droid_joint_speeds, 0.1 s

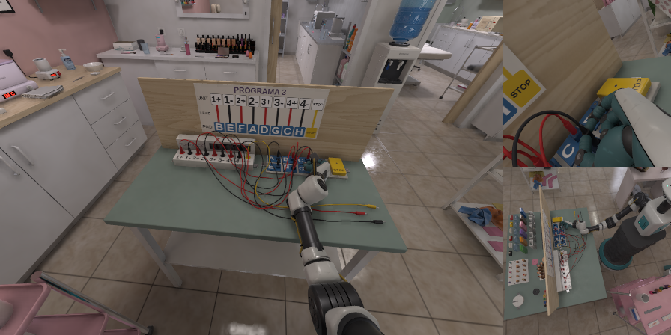R joints 35 4 66 -47 -34 130, 729 -320 49, 91 17 -38, 19 -98 0, 0, tips 19 37 106, 19 58 108, 7 45 62, -10 43 56, -22 41 51. Torso joints 244. Base. Head -6 35. Camera 141 -12 567, 74 -8 -67, -10 -99 1

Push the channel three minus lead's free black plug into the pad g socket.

[0.01, -0.02, 0.05, 0.04, -0.05, -0.07, 1.00, 0.001, -0.013, 0.001, 0.002, 0.027, 0.001, 0.000, 0.000, 0.000, 0.000, 0.000, 0.000, 0.000, 0.000, 0.000, 0.000, 0.000, 0.000, 0.00, 0.00, 0.00]
